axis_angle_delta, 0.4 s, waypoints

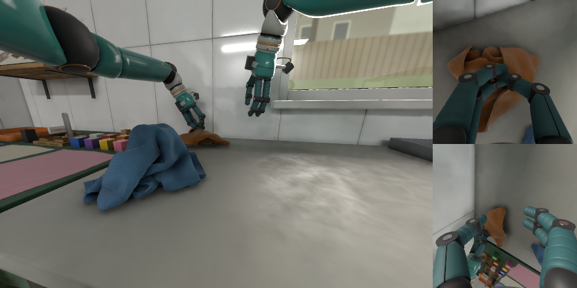R 665 40 931, 36 22 -91, -85 -33 -42, 59, tips 0 -39 146, 12 37 147, -12 38 147. L 737 237 844, 20 -47 -86, -45 -83 34, 0, tips 0 0 141, 12 -4 144, -12 0 143. Base. Head 15 15. Camera 183 24 932, 93 25 -26, 26 -97 0

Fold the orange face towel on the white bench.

right position: 0.0 0.0 0.0; gripper: 5.9; thumb: 0.0 0.1 0.0; index: 0.0 0.0 0.0; middle: 0.0 0.0 0.0
left position: 0.0 0.2 0.5; gripper: 1.9; thumb: 0.0 2.1 0.5; index: 0.0 -1.6 0.3; middle: 0.0 -1.9 0.3
base: 0.0 0.0 0.0
head: 0.1 0.1
